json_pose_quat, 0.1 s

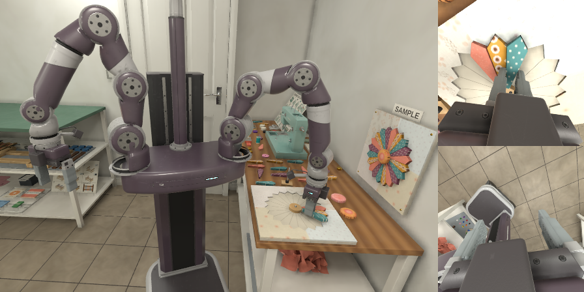R 93 -393 196, 0 0 -100, -56 -83 0, 94. L 239 432 36, -4 6 -100, 57 -82 -7, 19. Base. Camera 801 -123 576, -88 29 -38, 30 95 3
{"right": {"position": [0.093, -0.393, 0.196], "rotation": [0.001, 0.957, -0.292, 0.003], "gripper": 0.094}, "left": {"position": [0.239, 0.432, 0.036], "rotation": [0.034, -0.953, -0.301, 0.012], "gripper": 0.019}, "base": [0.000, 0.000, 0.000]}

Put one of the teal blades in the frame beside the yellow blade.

{"left": {"position": [0.239, 0.431, 0.036], "rotation": [0.034, -0.952, -0.305, 0.012], "gripper": 0.040}}
